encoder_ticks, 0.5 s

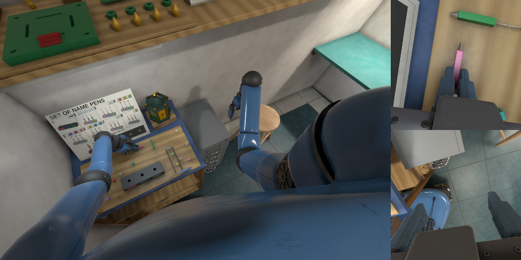R joints 26 18 97 0 -115 -26, 485 -415 226, 0 0 -100, 0 -100 0, 94. L joints 5 32 33 27 -67 -101, 586 163 27, 4 -42 -91, -100 -9 0, 10. Torso joints 768. Base. Camera 92 -24 927, 47 -18 -87, -35 -94 0
2346,2253,3150,2048,740,1750,94,2102,2417,2422,2358,1280,902,10,768,0,0,2048

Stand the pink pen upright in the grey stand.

2347,2253,3152,2048,740,1749,94,2097,2373,2543,2332,1215,946,7,768,0,0,2048
